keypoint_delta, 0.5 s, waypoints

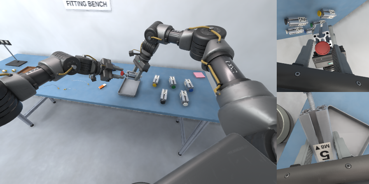R -24 418 583, -43 89 -12, -45 -10 89, 40. L -98 365 541, 75 50 43, -17 -48 86, 40. Camera 1397, 0 69 72, 100 0 0

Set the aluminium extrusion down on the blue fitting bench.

R500500500482495535518503465 L500501500487530485513467515
